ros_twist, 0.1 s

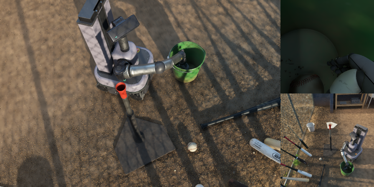R 454 171 84, -42 3 -91, 90 -13 -42, 81, tips 12 -10 103, 18 89 104, 3 90 106, -11 90 102. Camera 696 -1018 2029, -23 39 -89, 94 33 -10

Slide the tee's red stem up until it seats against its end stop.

twist: {linear: {x: -0.003, y: -0.033, z: 0.237}, angular: {x: 0.17, y: -0.23, z: -0.08}}
gripper: {position: 0.081}
thumb: {thumb_x: 0.000, thumb_y: 0.000, thumb_z: 0.000}
index: {index_x: 0.000, index_y: 0.000, index_z: 0.000}
middle: {middle_x: 0.000, middle_y: 0.000, middle_z: 0.000}
ring: {ring_x: 0.000, ring_y: 0.000, ring_z: 0.000}
